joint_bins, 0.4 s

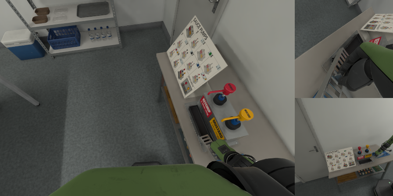R joints -52 45 124 -43 17, 208 -342 107, -6 -37 -93, 94 30 -18, 0, tips 15 42 123, 23 54 125, 6 54 125, -10 43 56. Torso joints 858. Base. Camera 116 -3 817, 50 -2 -87, -4 -100 0

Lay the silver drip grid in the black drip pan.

181 81 103 133 88 0 128 128 128 128 128 128 128 128 128 128 128 128 128 128 128 128
